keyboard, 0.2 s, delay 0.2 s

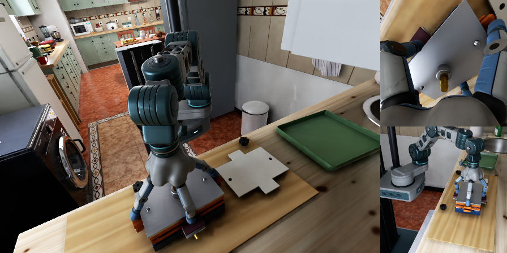R -78 405 279, 0 100 1, 47 0 -88, 117, tips 0 -67 157, 112 0 147, 0 69 158, -113 0 147. Base. Camera 484, -7 58 82, 99 11 0

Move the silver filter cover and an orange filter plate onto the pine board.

> r13 x15 thumb 0 -1 0 index -1 0 1 middle 0 2 1 ring 1 0 1
